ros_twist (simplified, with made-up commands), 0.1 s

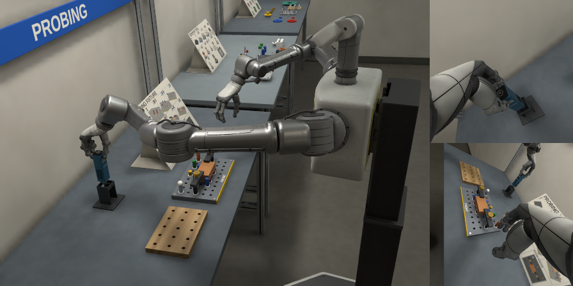R 558 -248 193, 0 0 -100, 55 84 0, 49, tips 13 18 134, 26 83 136, 7 84 135, -11 44 71. L 874 238 216, 0 0 -100, -99 -12 0, 30, tips 15 -27 134, 25 -73 135, 7 -73 135, -11 -46 60. Base. Camera -111 1297 1000, 38 -79 -48, -91 -41 -5

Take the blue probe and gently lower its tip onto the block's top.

right_twist: {linear: {x: 0.000, y: 0.000, z: 0.000}, angular: {x: 0.00, y: 0.00, z: 0.00}}
right_gripper: {position: 0.049}
right_thumb: {thumb_x: 0.000, thumb_y: 0.000, thumb_z: 0.000}
right_index: {index_x: 0.000, index_y: 0.000, index_z: 0.000}
right_middle: {middle_x: 0.000, middle_y: 0.000, middle_z: 0.000}
right_ring: {ring_x: 0.000, ring_y: 0.000, ring_z: 0.000}
left_twist: {linear: {x: -0.046, y: -0.042, z: 0.191}, angular: {x: 0.00, y: 0.00, z: 0.00}}
left_gripper: {position: 0.016}
left_thumb: {thumb_x: 0.000, thumb_y: 0.000, thumb_z: 0.000}
left_index: {index_x: 0.000, index_y: 0.000, index_z: 0.000}
left_middle: {middle_x: 0.000, middle_y: 0.000, middle_z: 0.000}
left_ring: {ring_x: 0.000, ring_y: 0.000, ring_z: 0.000}
cmd_vel: {linear: {x: 0.000, y: 0.000}, angular: {z: 0.00}}
